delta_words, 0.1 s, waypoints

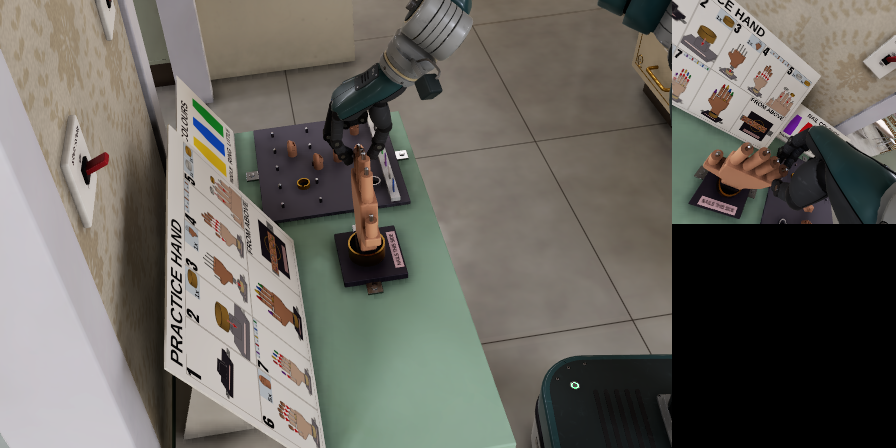R -9 723 906, -2 100 1, -100 -2 -1, 20, tips 14 29 124, 24 63 125, 6 64 125, -10 42 58, -22 41 52. Base. Camera 905, -4 69 72, 100 6 0

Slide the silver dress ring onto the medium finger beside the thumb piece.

R right 0 tipright 1 open 3t500499500i500502500m500503500r500499504l501499504 B500500500
